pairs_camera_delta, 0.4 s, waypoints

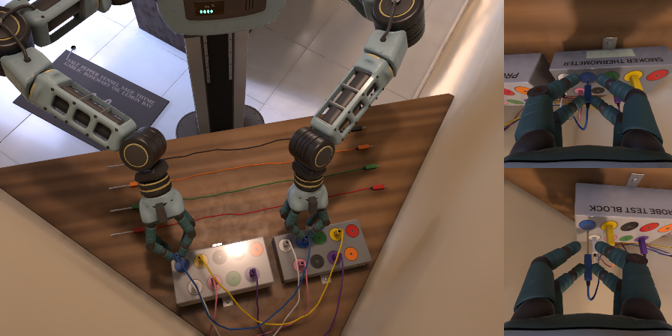R -157 165 751, 18 91 38, 95 -26 16, 18, tips 19 -17 131, 19 17 131, -19 11 130, -19 -11 129. L 119 138 841, 2 80 61, 99 -11 11, 21, tips 19 19 131, 19 -19 131, -19 -11 129, -19 11 129. Base. Camera 906, 5 -42 -91

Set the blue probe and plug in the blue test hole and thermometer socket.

R: position x=-1 y=+8 z=+16 rotation rx=-0.1 ry=-0.1 rz=+0.3 grip=+1 thumb thumb_x=+0 thumb_y=+0 thumb_z=+0 index index_x=+0 index_y=+0 index_z=+0 middle middle_x=+0 middle_y=-20 middle_z=-11 ring ring_x=+0 ring_y=+20 ring_z=-11 | L: position x=-1 y=+4 z=+9 rotation rx=+0.1 ry=+0.1 rz=+0.1 grip=+1 thumb thumb_x=+0 thumb_y=+0 thumb_z=+0 index index_x=+0 index_y=+0 index_z=+0 middle middle_x=+0 middle_y=+20 middle_z=-11 ring ring_x=+0 ring_y=-20 ring_z=-11 | base forward=+0 left=+0 turn_left=+0.0
